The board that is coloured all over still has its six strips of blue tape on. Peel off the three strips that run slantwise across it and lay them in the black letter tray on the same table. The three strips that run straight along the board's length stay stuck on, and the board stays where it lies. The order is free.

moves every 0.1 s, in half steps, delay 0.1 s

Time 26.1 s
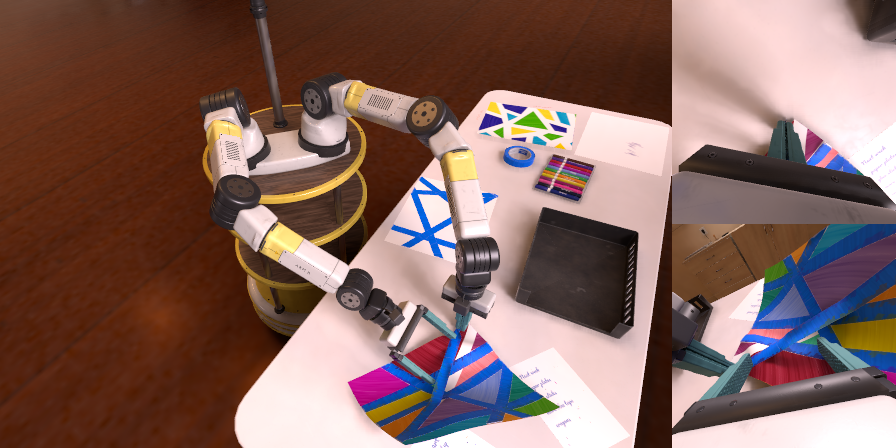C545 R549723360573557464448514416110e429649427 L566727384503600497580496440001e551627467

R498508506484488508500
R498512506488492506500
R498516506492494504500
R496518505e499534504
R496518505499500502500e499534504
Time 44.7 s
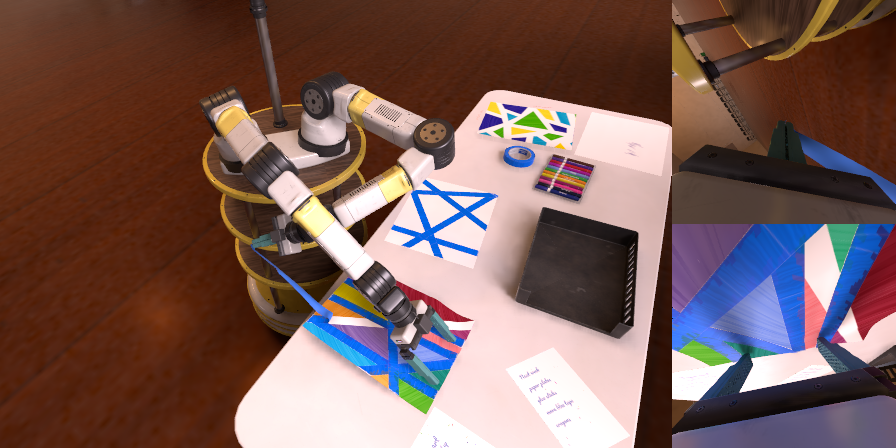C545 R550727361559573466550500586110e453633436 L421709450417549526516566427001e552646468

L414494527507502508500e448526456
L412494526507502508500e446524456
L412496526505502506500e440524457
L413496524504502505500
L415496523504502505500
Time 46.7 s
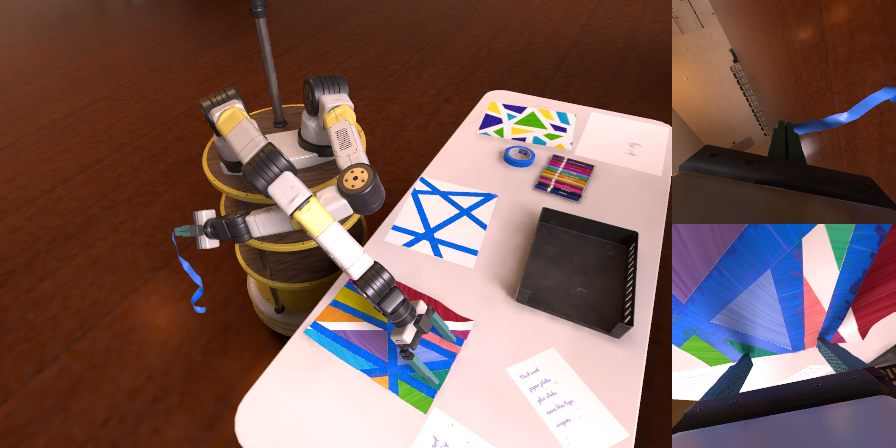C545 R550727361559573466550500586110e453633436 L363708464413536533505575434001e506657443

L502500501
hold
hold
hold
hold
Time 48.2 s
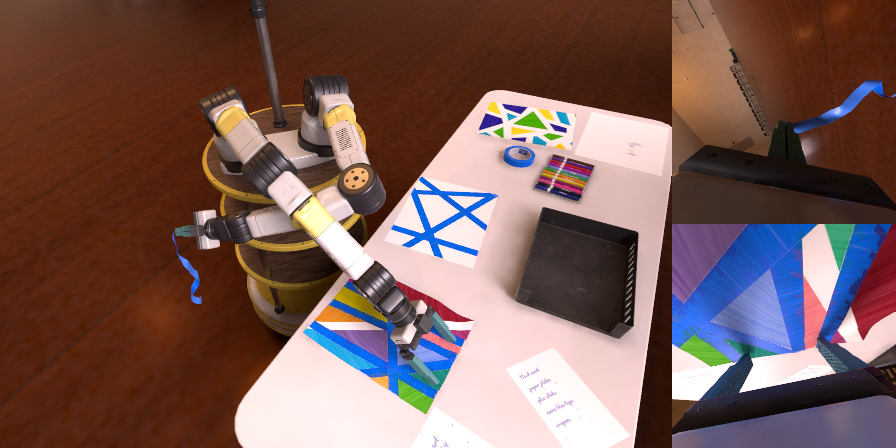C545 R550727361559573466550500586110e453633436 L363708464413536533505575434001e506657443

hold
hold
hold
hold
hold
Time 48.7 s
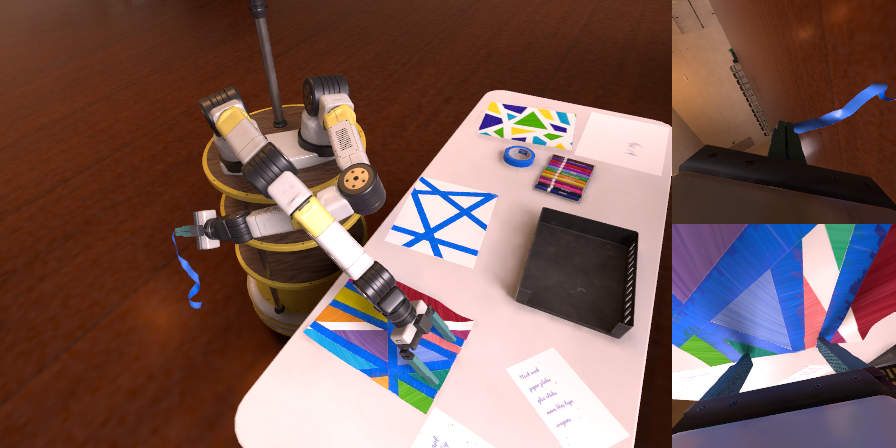C545 R550727361559573466550500586110e453633436 L363708464413536533505575434001e506657443

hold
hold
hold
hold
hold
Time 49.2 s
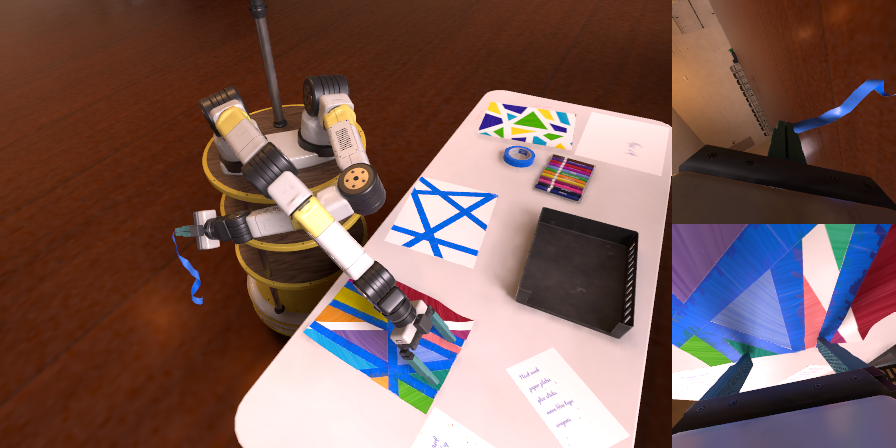C545 R550727361559573466550500586110e453633436 L363708464413536533505575434001e506657443

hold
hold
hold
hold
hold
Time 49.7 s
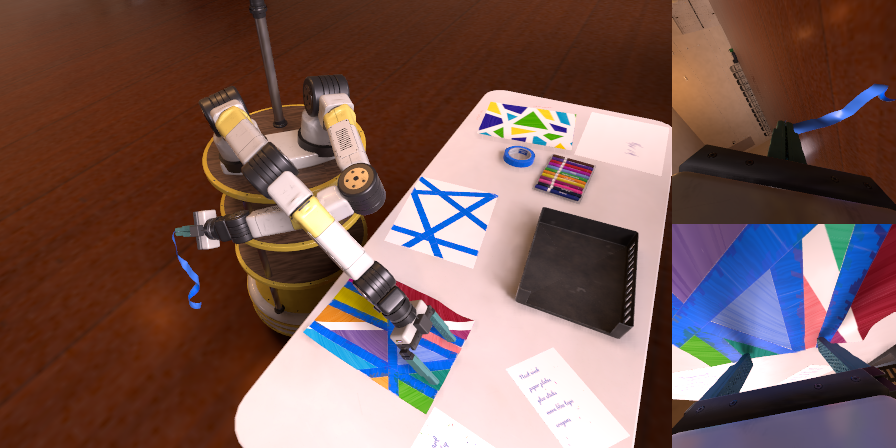C545 R550727361559573466550500586110e453633436 L363708464413536533505575434001e506657443

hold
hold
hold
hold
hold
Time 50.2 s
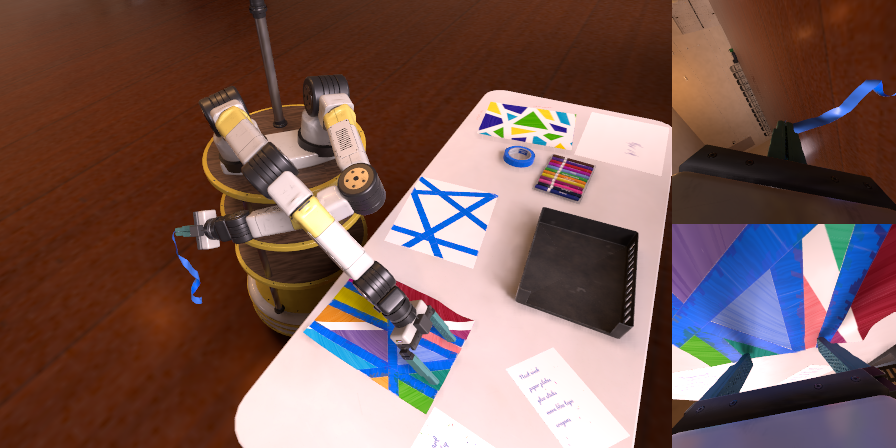C545 R550727361559573466550500586110e453633436 L363708464413536533505575434001e506657443

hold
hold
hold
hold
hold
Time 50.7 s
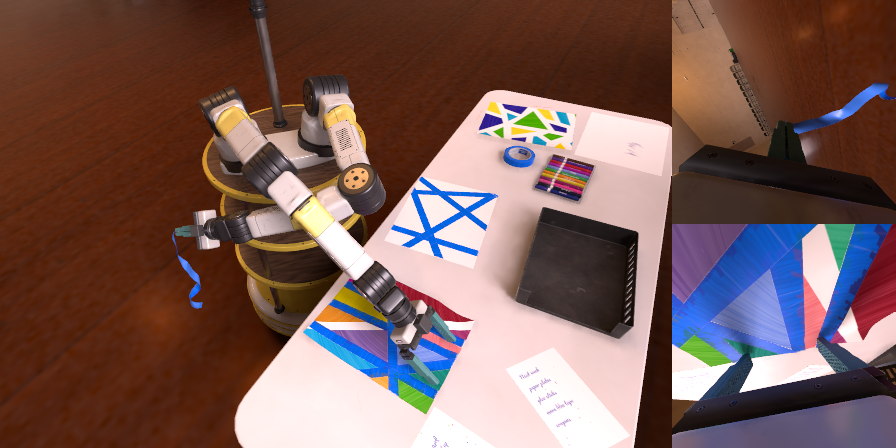C545 R550727361559573466550500586110e453633436 L363708464413536533505575434001e506657443

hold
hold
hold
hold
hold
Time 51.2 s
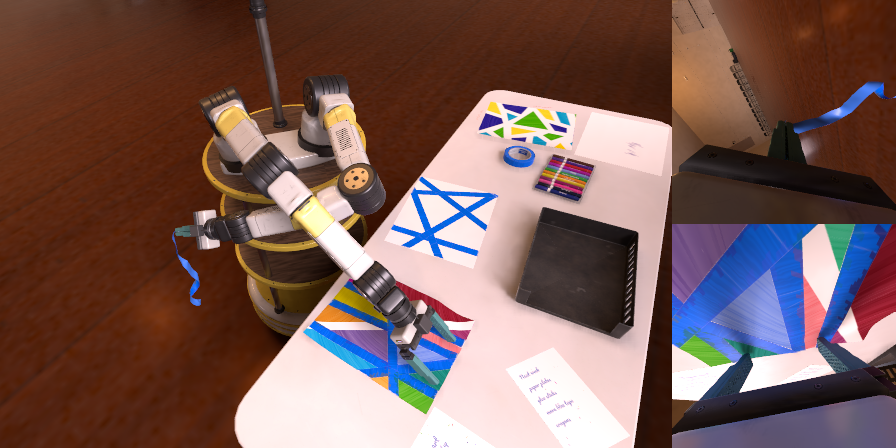C545 R550727361559573466550500586110e453633436 L363708464413536533505575434001e506657443

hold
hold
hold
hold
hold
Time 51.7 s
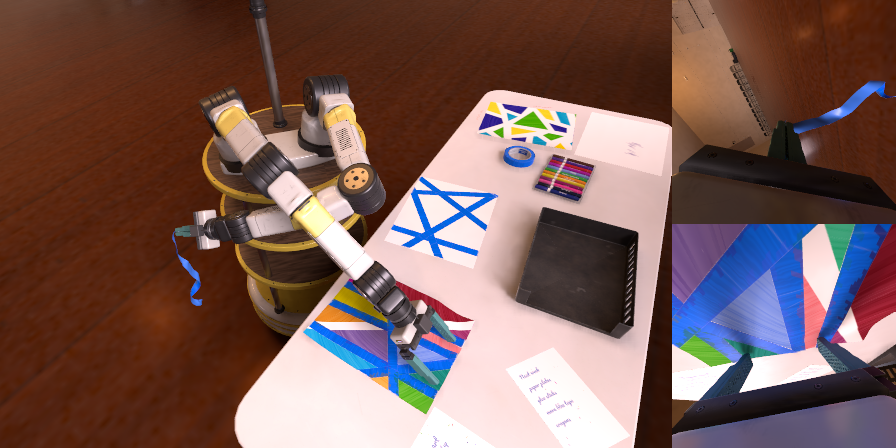C545 R550727361559573466550500586110e453633436 L363708464413536533505575434001e506657443

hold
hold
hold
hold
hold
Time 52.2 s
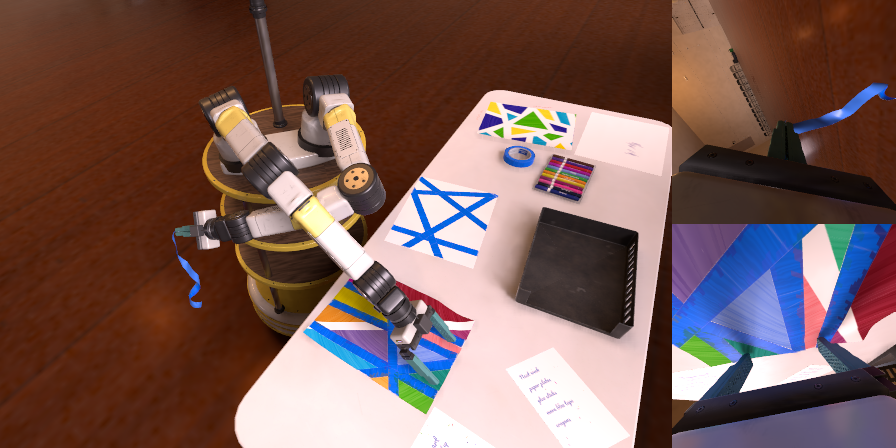C545 R550727361559573466550500586110e453633436 L363708464413536533505575434001e506657443

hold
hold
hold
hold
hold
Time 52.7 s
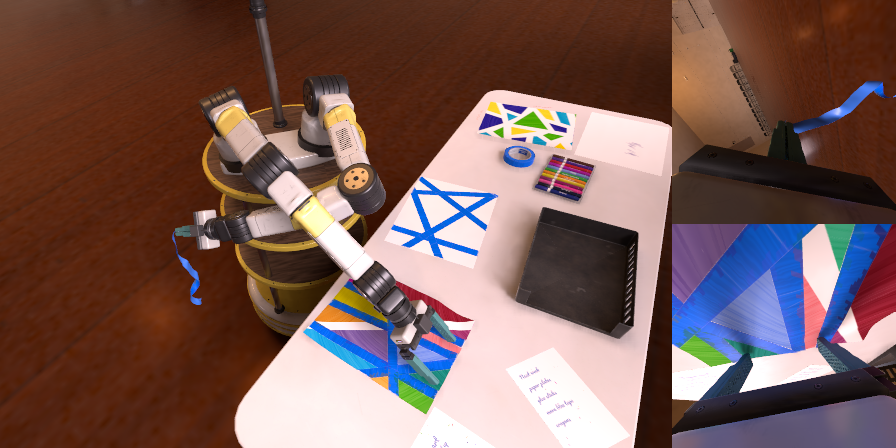C545 R550727361559573466550500586110e453633436 L363708464413536533505575434001e506657443

L521500499498500499500
L544500491497500498500
R495520506 L569498485497498498500
L586498483496498495500
L607500476495498494500e595484537
L623500473493500492500e608484550
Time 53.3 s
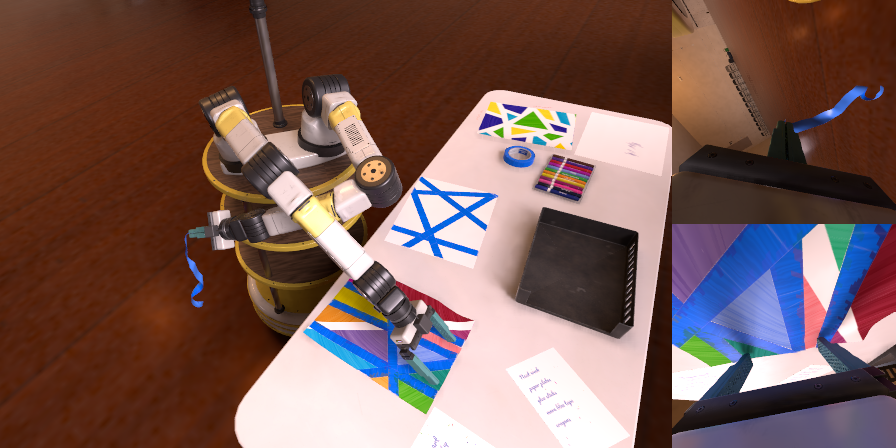C545 R550727361559573466550500586110e453633436 L380708460414540531509573432001e525652449

L632496475494500491500e609474558
L633492478497498488500e600464564
L633490481498498486500e592456568
L633486484498498486500
L635482488499498482500
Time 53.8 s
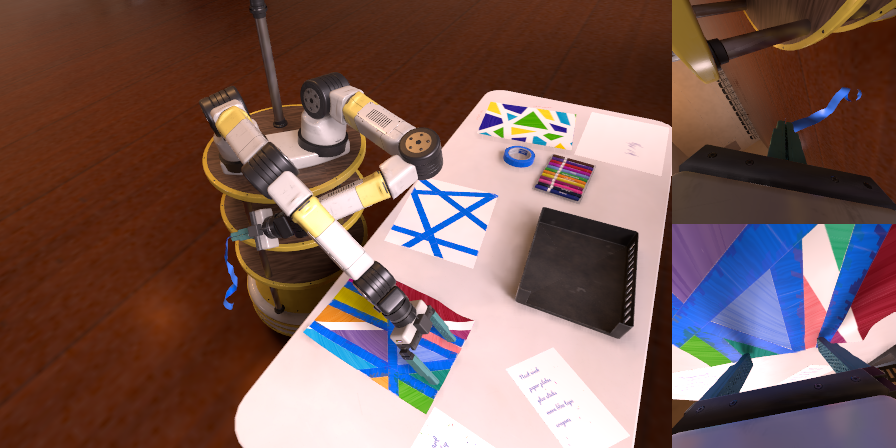C545 R550727361559573466550500586110e453633436 L417706453417550527518568429001e552641467

L634478492500498480500
L632470498503498477500e553424576
L630464504504496475500
L626452510506494472500
L621440519507494468500
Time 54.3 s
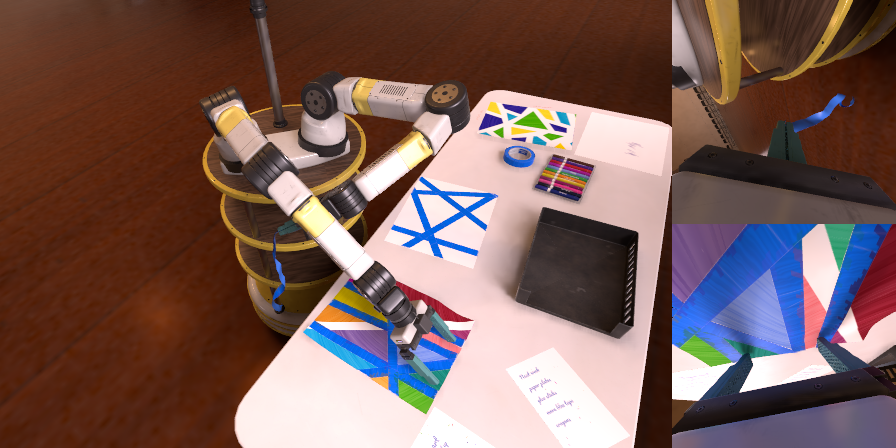C545 R550727361559573466550500586110e453633436 L453699452428565524535564431001e566617489

L611428529510492464500
L602418538511488463500e480372585
L597412541512486461500
L594410544512486461500
L594408542509484462500
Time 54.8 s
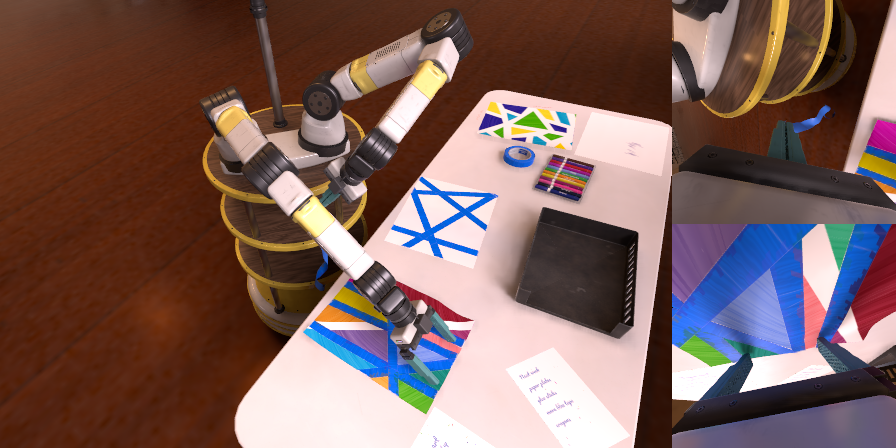C545 R550727361559573466550500586110e453633436 L483678461451584524562553442001e558581515

L596408538505480461500e423392597
L600410534503476460500e413404597
L604412529500474460500e412422589
L606414526496474462500e442456586
L611418522494472462500e461478581
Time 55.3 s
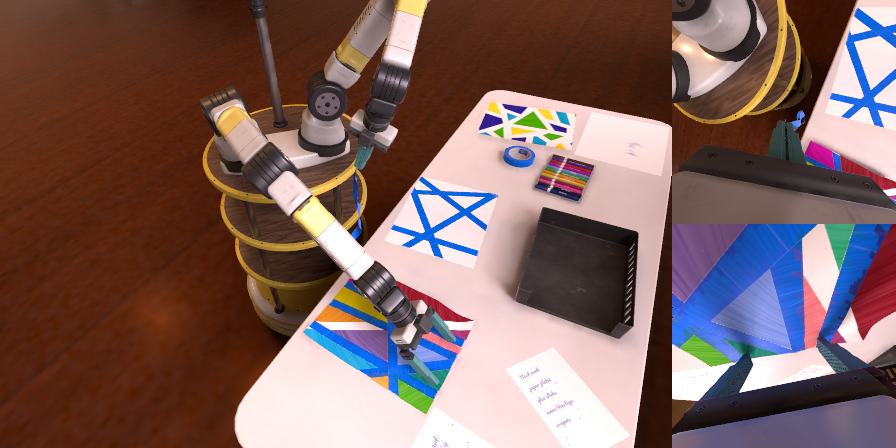C545 R550727361559573466550500586110e453633436 L511654471480596519588526460001e538559542

L619426515490470464500e469488567
L624434506487470465500
L629450496486472469500
L634464486485474473500
R494520505 L637476479483476477500
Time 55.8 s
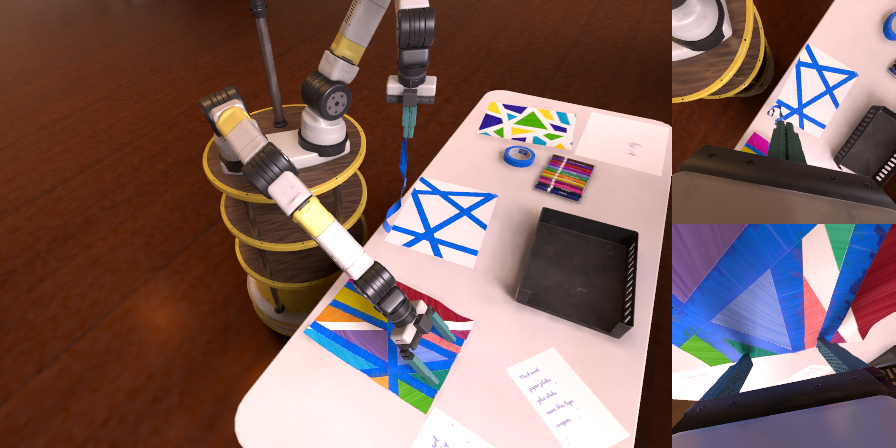C545 R550727361559573466550500586110e453633436 L545638473506600506599495484001e533557556

L638486474481478478500
L639490470482480481500
L638490467482480481500e512502471
L637492466479480481500e516506469
L637492466479480481500e533518473
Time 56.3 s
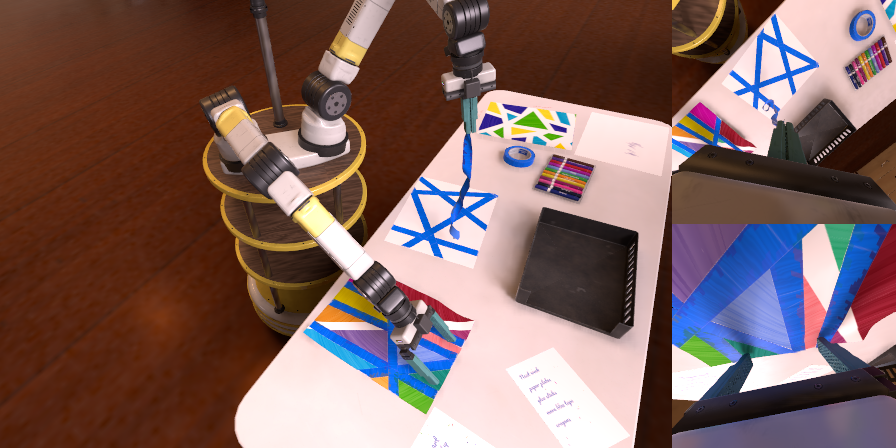C545 R550727361559573466550500586110e453633436 L583635466522597493597478507001e537559551

R495520506 L638492464479480484500e552534474
L636494460479480484500e560542471
L634496459479482484500e561548466
L634498456481482485500e562554459
L634498454481482485500e562560452
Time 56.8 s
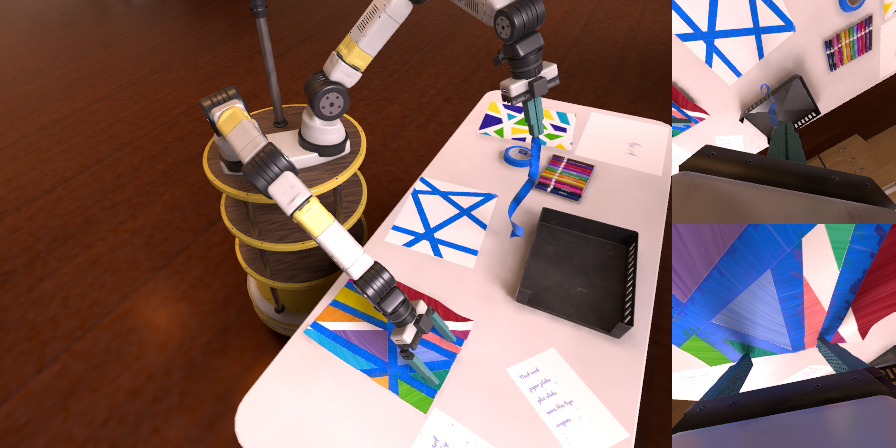C545 R550727361559573466550500586110e453633436 L621634456537591482591469529001e552571543

L630498451481484485500e558564447
L620500455481484488500e551562443
L606500460483486489500e542560444
L585498467486490489500
L563498473489492492500
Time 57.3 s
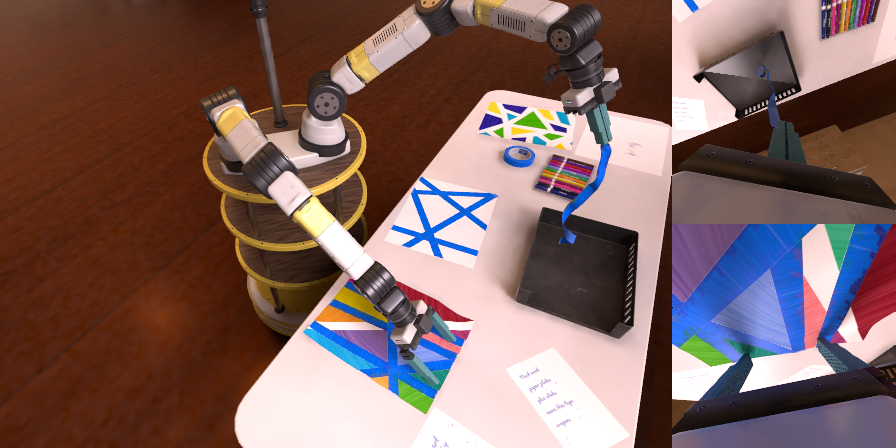C545 R550727361559573466550500586110e453633436 L651635446547585475583467545001e564584531

L546496480492494494500
L531498486494496495500
L516498492
hold
hold
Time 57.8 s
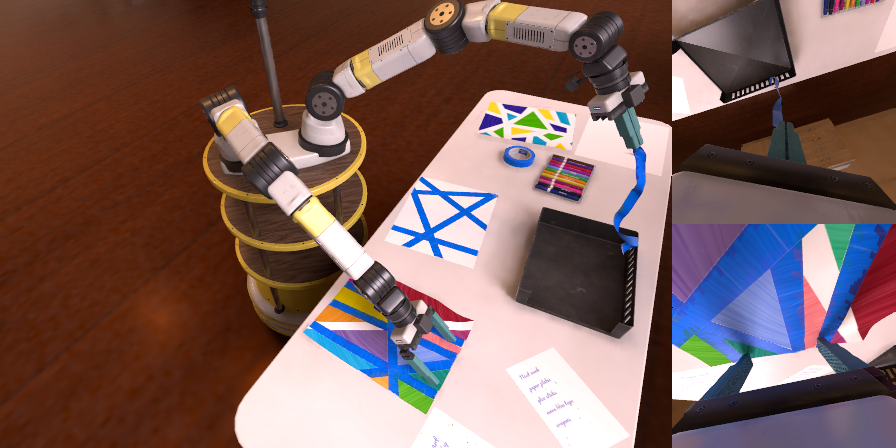C545 R550727361559573466550500586110e453633436 L663635441551581472580467551001e567591523

hold
hold
hold
L496496502
L493496502
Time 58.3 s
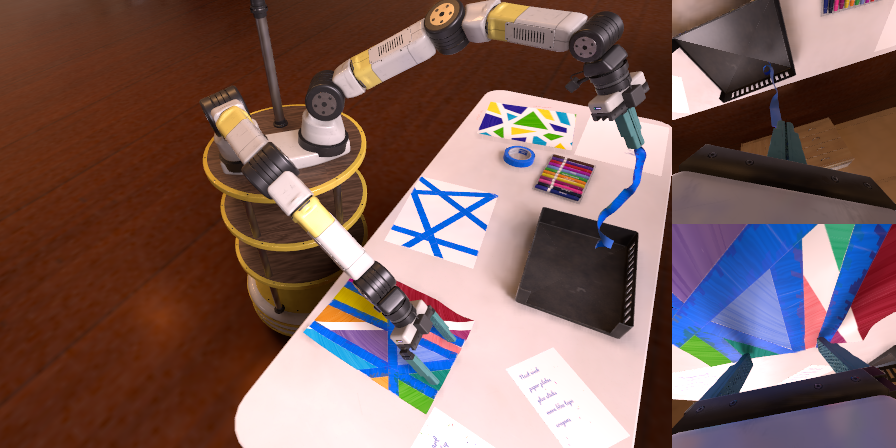C545 R550727361559573466550500586110e453633436 L663635441552581472580467551001e567591523

hold
hold
hold
hold
hold
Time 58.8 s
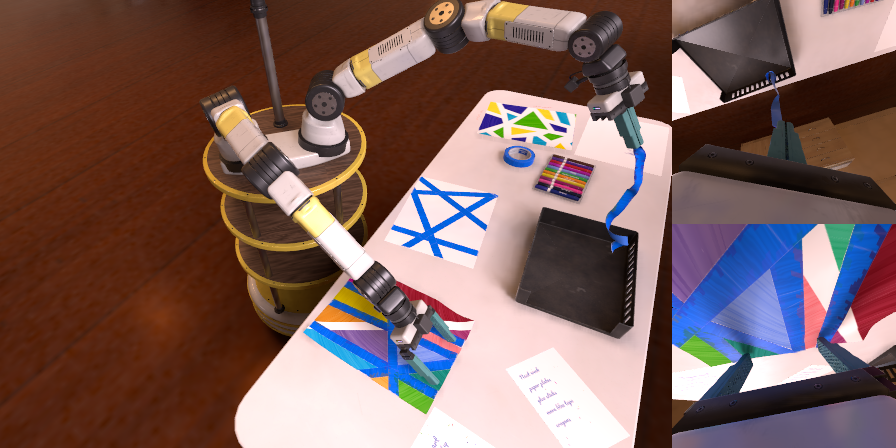C545 R550727361559573466550500586110e453633436 L662635441552581472580467551001e567591524

hold
hold
hold
hold
hold
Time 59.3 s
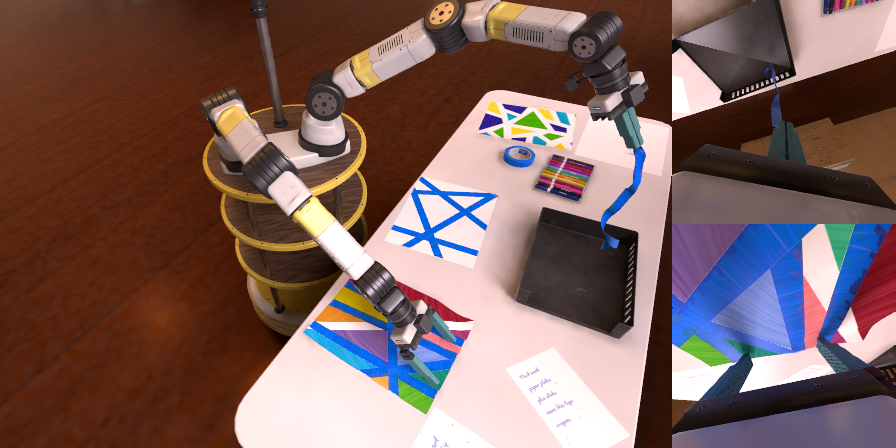C545 R550727361559573466550500586110e453633436 L662635441552581472580467551001e567591524

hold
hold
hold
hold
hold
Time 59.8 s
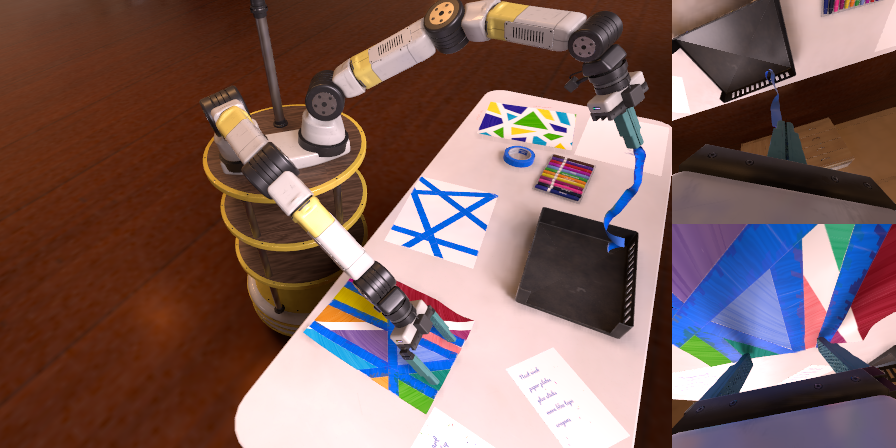C545 R550727361559573466550500586110e453633436 L662635441552581472580467551001e567591524

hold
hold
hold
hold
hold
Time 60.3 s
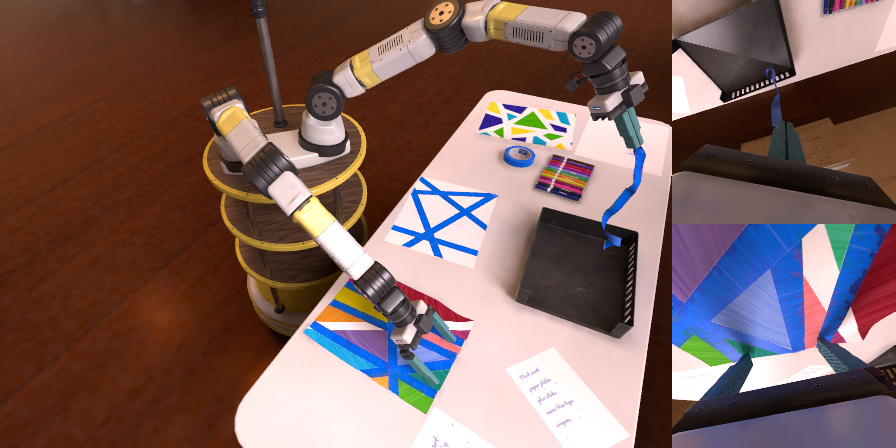C545 R550727361559573466550500586110e453633436 L662635441552581472580467551001e567591524

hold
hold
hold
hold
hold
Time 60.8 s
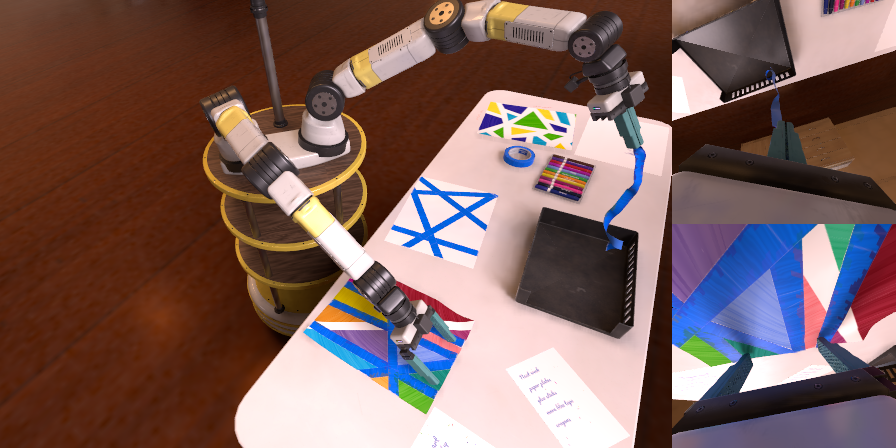C545 R550727361559573466550500586110e453633436 L662635441552581472580467551001e567591524

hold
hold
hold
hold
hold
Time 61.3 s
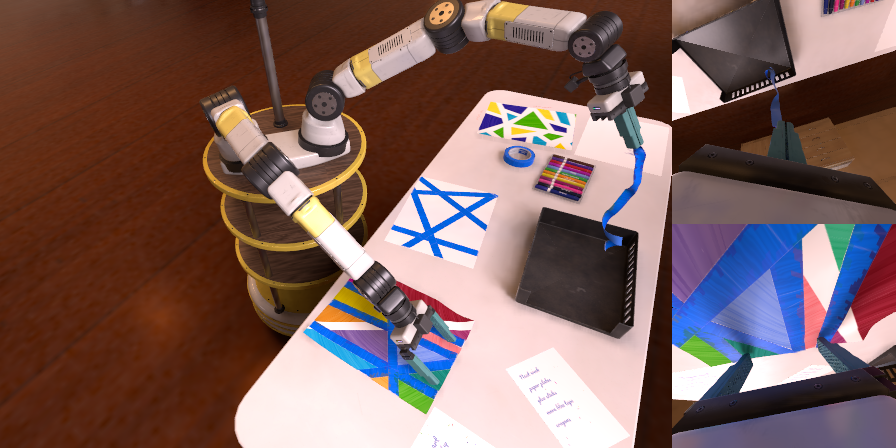C545 R550727361559573466550500586110e453633436 L662635441552581472580467551001e567591524

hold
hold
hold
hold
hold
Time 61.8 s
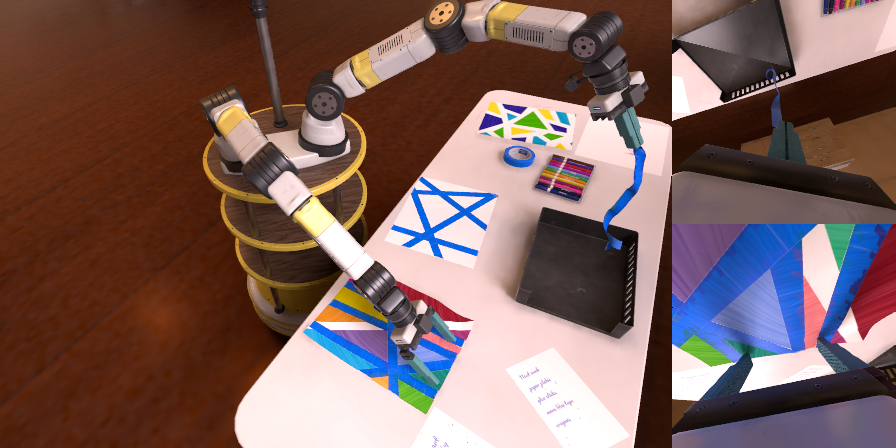C545 R550727361559573466550500586110e453633436 L662635441552581472580467551001e567591524

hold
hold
L497518500500500503500
L497542500502500504500
L496562499504500508500
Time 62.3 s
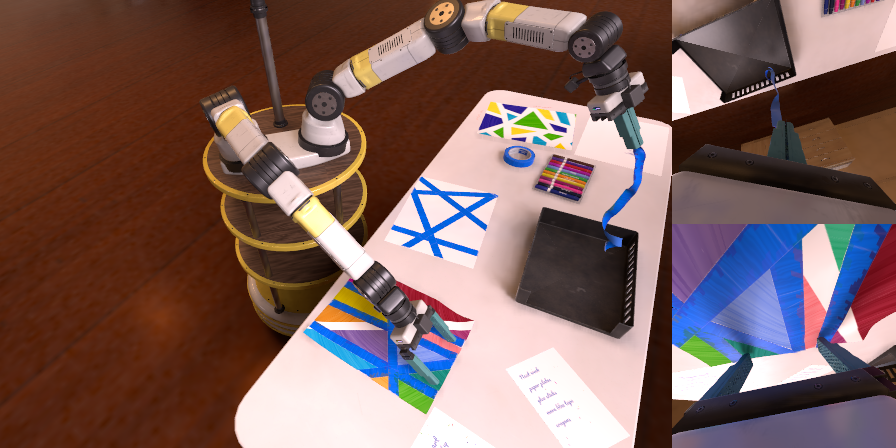C545 R550727361559573466550500586110e453633436 L662638441550582473580468551001e568592523

L494576498506500509500e519542485
L492590491506502509500
L485600483506502512500
L476596469507504510500
L469592459506506509500
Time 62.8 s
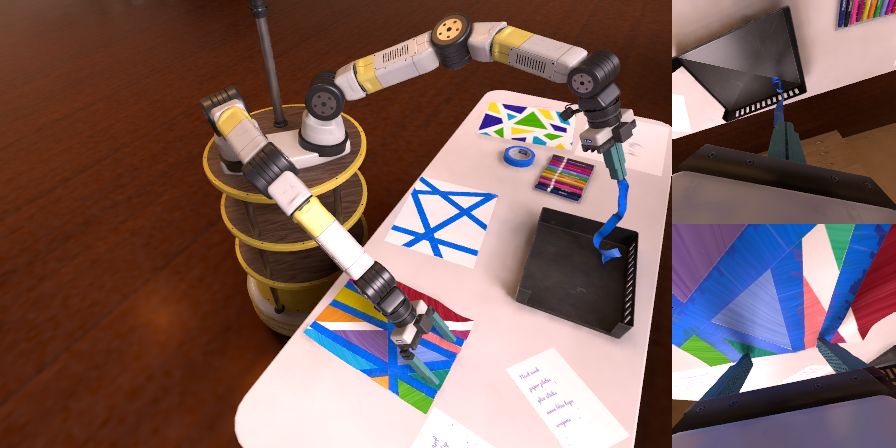C545 R550727361559573466550500586110e453633436 L660662438542588477584473548001e572604518

L465586450504508508500e509554459
L463584446505510506500e507558455
L461582445505510506500
L463584446504508508500
L468588456504508505500
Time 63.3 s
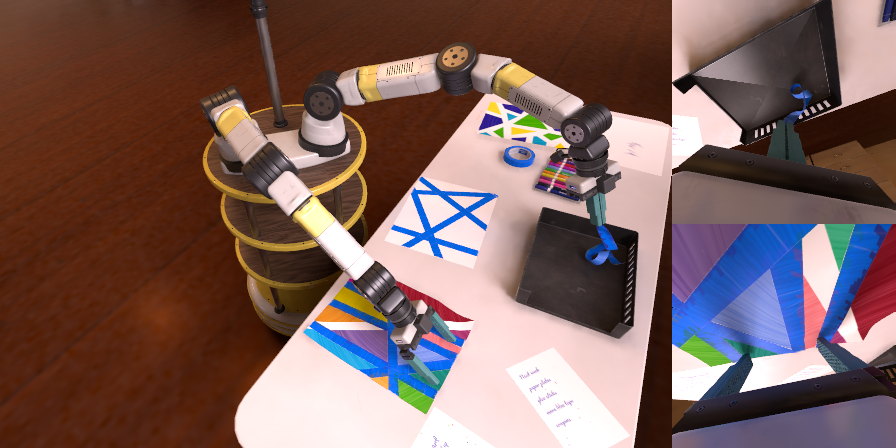C545 R550727361559573466550500586110e453633436 L651686423533592478589477539001e573618506

L472592464502508504500
L481590475500504503500
L488584486
L492570491500502500500e499552484
L495554496
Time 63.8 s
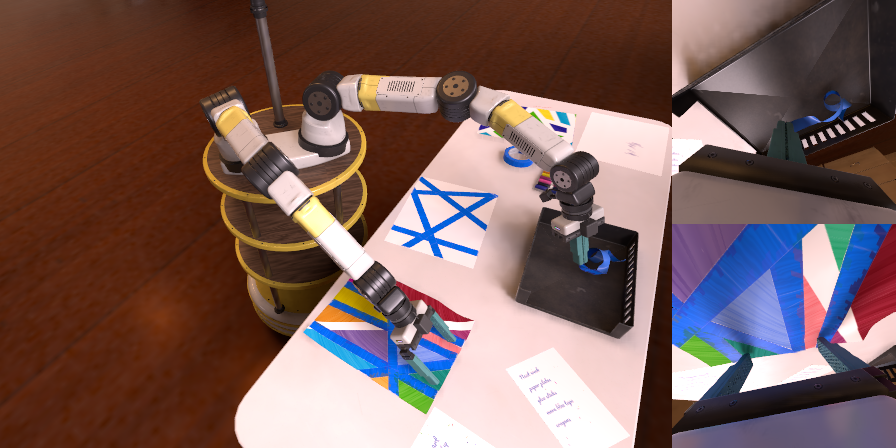C545 R550727361559573466550500586110e453633436 L646711416529593478591479535001e573632498

L497540500
L496528499500500500540
L496514499500500500540
L496504502500500500540
L498496503498500499540
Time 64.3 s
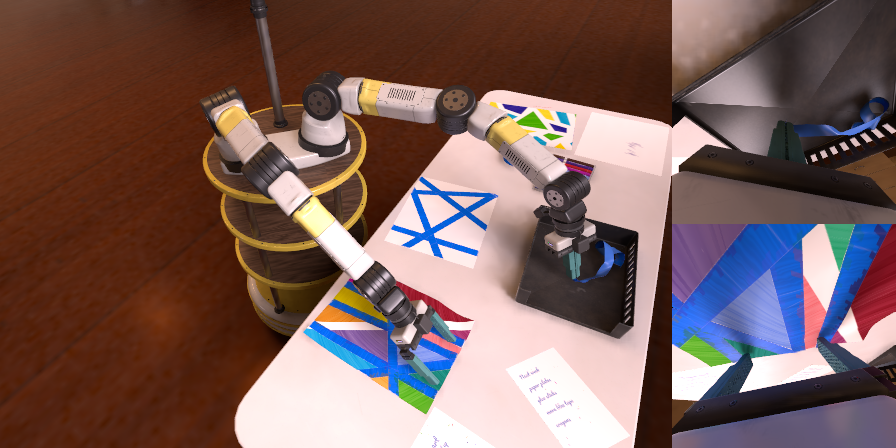C545 R550727361559573466550500586110e453633436 L646720415529593479592480534003e573636497

L499496502498500499536
L499496502500500500500
L496498502
hold
hold
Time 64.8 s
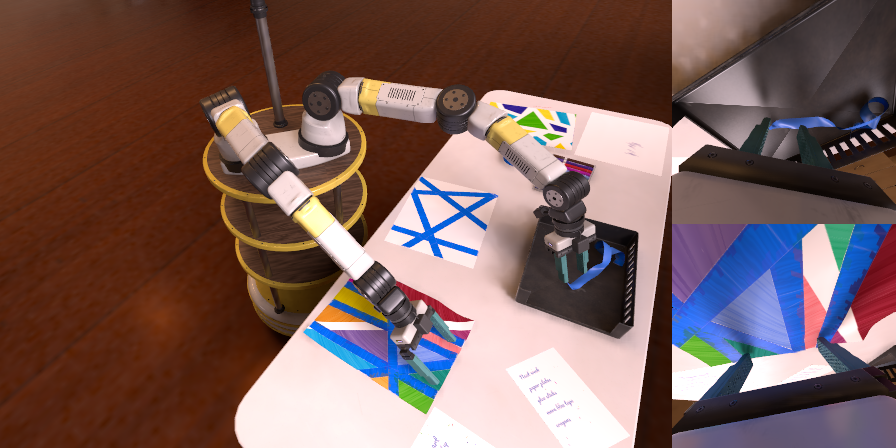C545 R550727361559573466550500586110e453633436 L646720415529593478592480534050e573636497

hold
R495516506 L499494502
R495500506 L499480502
R493480510 L497460500
R483454519500502503500 L494440501
R469440537500506500500 L489428494497500500500
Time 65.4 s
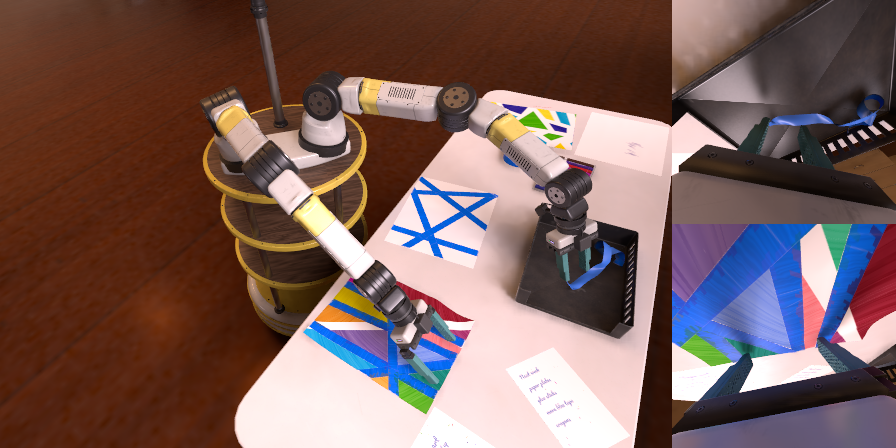C545 R549724362558574466551500586110e452626436 L646715414529593478592480534050e573631498

R449446560500510500500 L475426471492500501500
R432460579500514500500 L458434443487502500530e491478486
R420472588500516500500 L444458419484502501500e488496476
R418482591500518500500e498408546 L438488407480502503500
R417490592498518499500e499424544 L434508402478502503500
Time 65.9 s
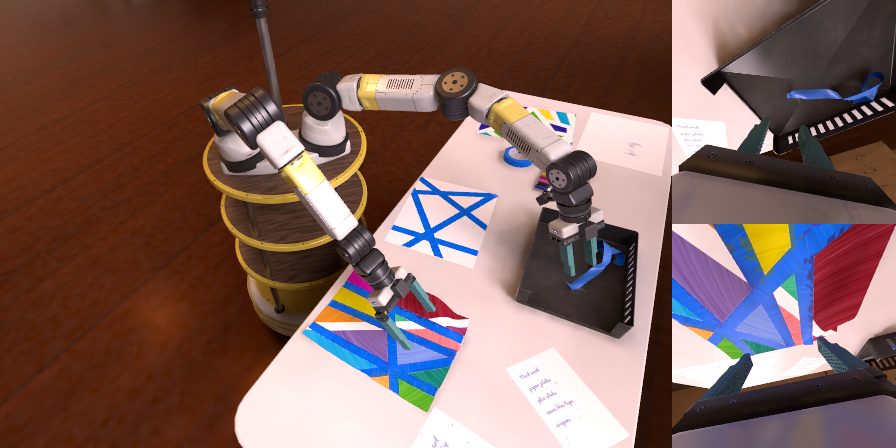C545 R533713380554574459561500580110e449595446 L636700400528591469592484535052e571626495

R417494592498516499500e500438543 L433518403479502501500
R420496595498516499500e501448538 L433524403479502501500
R421498593498516499500e500460533 L434528405479502501500
R428502584498516499500e502474524 L438530407479502501500
R438508571498514499500e505488514 L438530410479502501500
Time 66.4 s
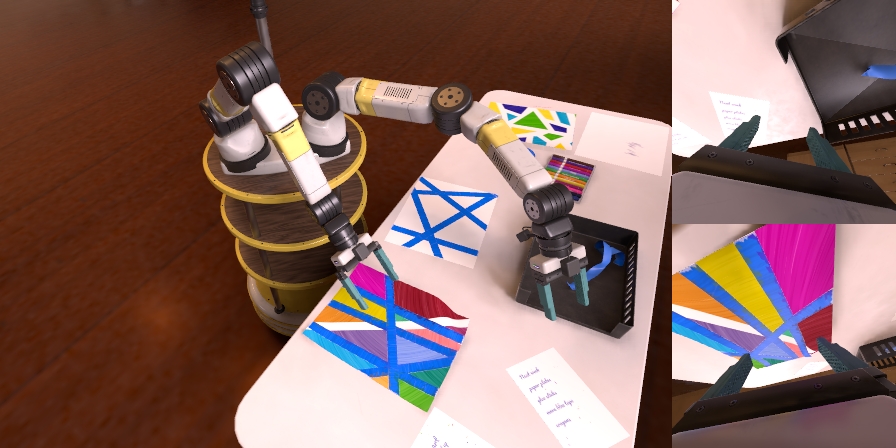C545 R511711405548572449572500569110e448580456 L619706373525584451593493536080e566633485

R452514556498510499500e509502504 L445530423482502501500
R466518542498506499500 L455528438484500501500
R482524524 L467528455487500500500
R493526510 L477528470
R498516503 L488526486496500499500
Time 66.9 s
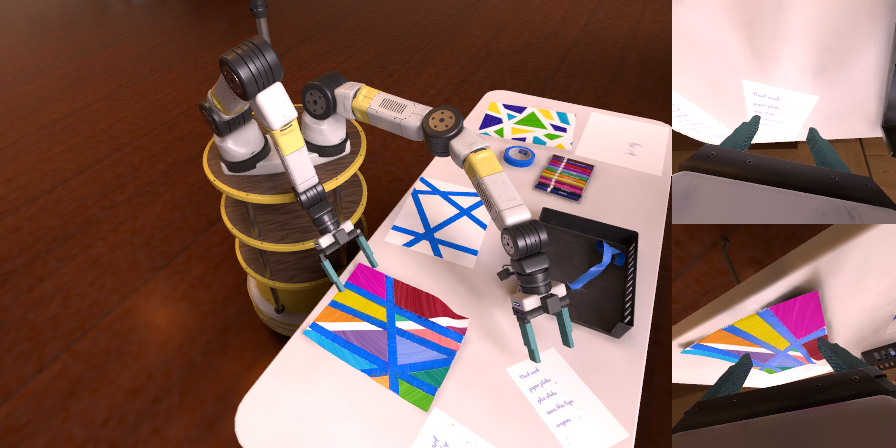C545 R501716416545571445577500564110e450583455 L607715355523576440593500536080e559643476

L492522497
L498510503
hold
hold
hold
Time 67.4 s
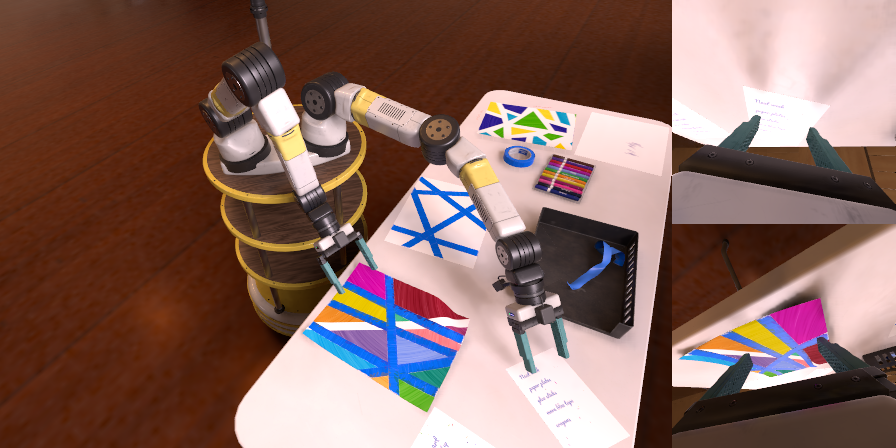C545 R501718416545571445577500564110e451584455 L606720354523575439593500536080e559645475

hold
hold
R500500500
hold
L498496503
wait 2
L496506502
L496516502
